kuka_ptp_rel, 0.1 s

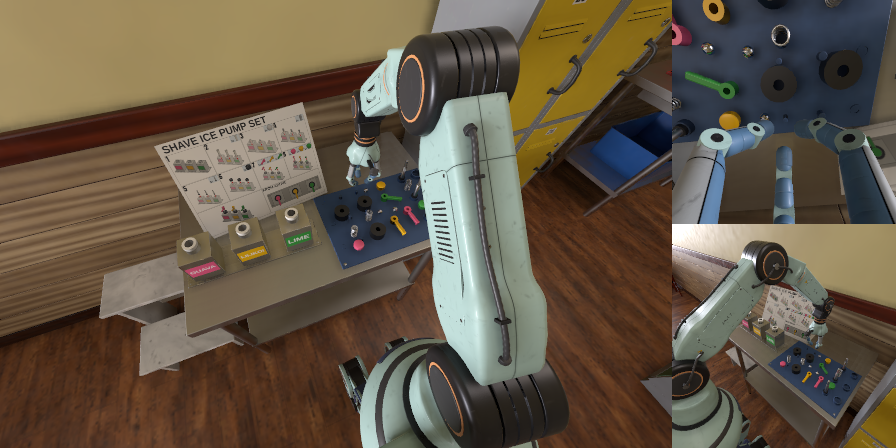R joints 10 38 85 2 49 -64, 545 -97 93, -1 0 -100, 60 80 0, 25, tips 0 -21 147, 18 11 146, -18 10 146. Torso joints 274. Base. Head -21 57. Camera 38 185 703, 51 -20 -84, -36 -93 0

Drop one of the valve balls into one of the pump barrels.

PTP_REL {A1 0.77, A2 1.40, A3 -1.09, A4 0.17, A5 -0.34, A6 -0.48}
GRIP(26.0)
